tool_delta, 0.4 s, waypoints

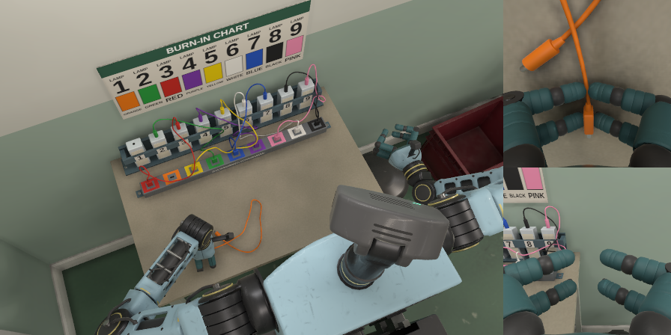R 373 1147 638, -37 9 93, 93 0 37, 22, tips 19 -19 109, 19 20 109, -19 19 109, -19 -19 109. L -153 1333 328, 0 100 0, 19 0 -98, 1, tips 19 8 108, 19 -9 108, -19 -9 108, -19 13 108. Base. Camera 2125, -1 91 41, 100 1 0

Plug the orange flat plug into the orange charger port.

R500500500500500500501t500499500i500501500m500500500r500500500 L500500500500500502517t500509501i500492501m500491501r500506501 B500500500
